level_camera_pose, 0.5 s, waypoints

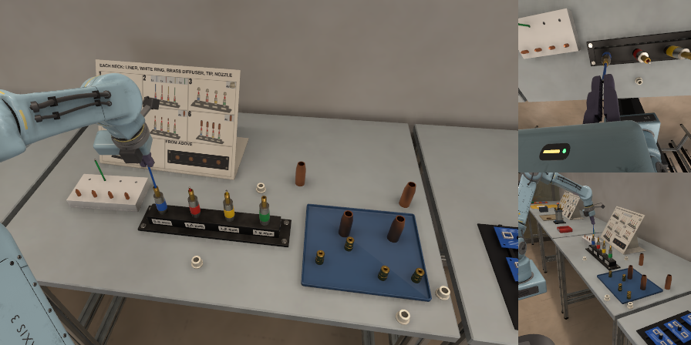R -256 506 559, 1 96 27, 100 0 -4, 3. Base. Camera 717, -2 70 71, 100 3 0
R436626390501596527600500496003 B500500500

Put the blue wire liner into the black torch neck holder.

R436642390501596527600500496000
